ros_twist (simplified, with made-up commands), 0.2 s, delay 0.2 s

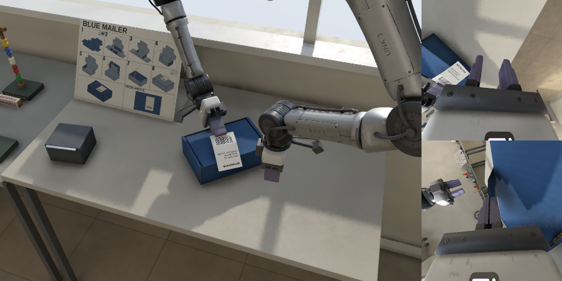R 23 -36 899, 43 82 -38, -17 -34 -93, 0. L 107 209 963, 0 0 -100, 92 39 0, 34. Base. Camera 776 563 1778, -55 -47 -69, -63 77 -2

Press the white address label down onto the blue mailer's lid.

right_twist: {linear: {x: -0.002, y: -0.007, z: 0.051}, angular: {x: -0.02, y: -0.01, z: 0.20}}
right_gripper: {position: 0.000}
left_twist: {linear: {x: -0.059, y: -0.164, z: -0.030}, angular: {x: 0.00, y: 0.00, z: 0.65}}
left_gripper: {position: 0.017}
cmd_vel: {linear: {x: 0.000, y: 0.000}, angular: {z: 0.00}}
